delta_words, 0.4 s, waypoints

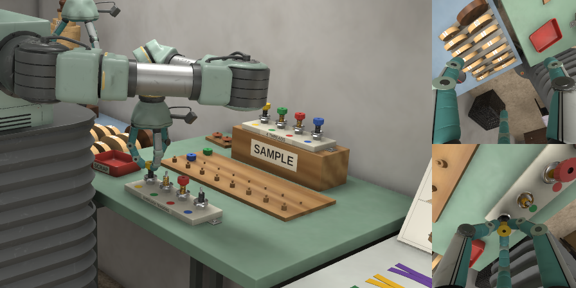R -130 492 1409, 0 100 0, -60 0 -80, 17, tips 0 -16 146, 15 7 146, -14 9 146. L -344 299 1702, 0 100 0, 67 0 -75, 142, tips 0 82 147, 71 -41 147, -71 -41 147. Base. Camera 559, 1 30 95, 100 -4 0

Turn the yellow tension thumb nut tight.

R left 1 tipnear 1 cw 58 close 14t500521488i471489480m526482480 L right 0 B500500500
